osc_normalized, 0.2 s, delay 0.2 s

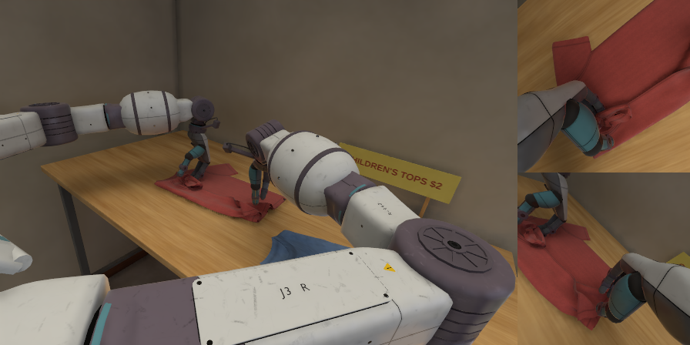R 800 -142 870, -4 1 -100, 96 28 -4, 20, tips 21 38 153, 30 78 155, 5 78 154. L 810 155 839, -75 9 -66, -66 4 75, 38, tips 21 -26 153, 29 -87 154, 6 -81 152. Base. Camera 126 -459 1321, 81 38 -44, 47 -88 9

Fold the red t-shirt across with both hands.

[-0.024, 0.003, -0.008, 0.001, -0.020, 0.128, 0.66, 0.000, 0.000, 0.000, 0.000, 0.000, 0.000, 0.000, 0.000, 0.000, 0.002, 0.002, 0.012, -0.014, -0.016, -0.012, 0.13, 0.000, 0.000, 0.000, 0.000, 0.000, 0.000, 0.000, -0.021, 0.005, 0.000, 0.000, 0.000]
